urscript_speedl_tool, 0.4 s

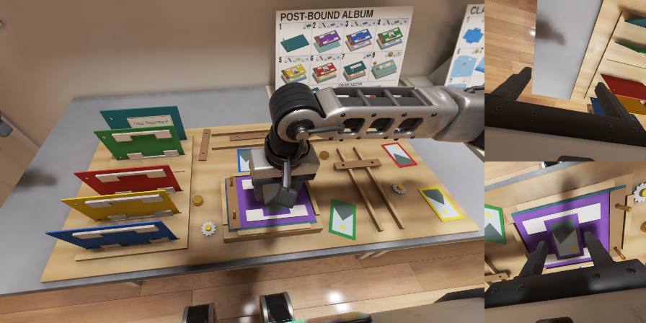R 70 384 219, 0 100 0, -99 0 -11, 64. L -480 249 262, 0 100 0, 99 0 11, 110. Base. Head -7 52. Camera 464, 0 79 62, 100 0 0

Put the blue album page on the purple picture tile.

speedl(in_tool([0.000, 0.000, -0.048, 0.00, 0.00, 0.00]), a=5) # right
rq_move(107) # right
speedl(in_tool([0.000, 0.000, 0.000, 0.00, 0.00, 0.00]), a=5) # left
rq_move(0) # left
set_base([0.000, 0.000, 0.000])
set_head([0.00, 0.00])
